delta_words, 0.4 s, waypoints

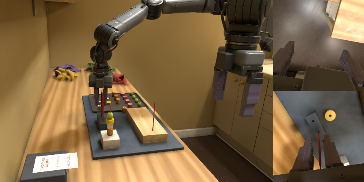R -137 357 961, 0 100 0, 100 0 1, 23. L 226 178 514, 0 100 0, -27 0 96, 94. Base. Camera 471, 1 30 95, 100 -4 0

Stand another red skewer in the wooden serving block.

R up 1 near 1 tipaway 0 close 23 L right 0 B500500500
